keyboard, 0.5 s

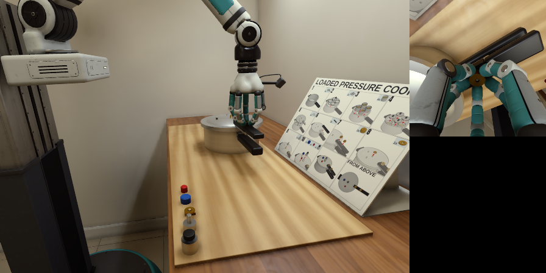R 126 177 724, 0 100 0, -97 0 -23, 22, tips 0 -19 147, 17 -6 146, 11 15 146, -12 15 147, -19 -7 146. Base. Camera 328, -1 30 96, 100 4 0

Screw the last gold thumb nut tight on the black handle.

> r1 q43 z8 thumb 0 -4 0 index 3 -2 0 middle 2 3 0 ring -3 4 1 little -5 -1 0
